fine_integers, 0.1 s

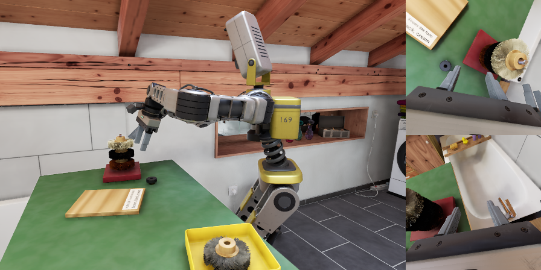R 618 15 118, 69 29 -67, 39 -92 0, 62. L 488 221 142, 34 1 -94, 63 -74 22, 58. Base. Camera 117 1124 374, 14 -97 -20, -99 -14 0
61803,1456,11811,-26740,-5393,-11928,6172,48803,22091,14229,27873,10745,4971,5816,0,0,0

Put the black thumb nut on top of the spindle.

61797,1429,11802,-26741,-5390,-11930,6172,47427,23189,12359,27386,12760,3729,5816,9,-2,-2
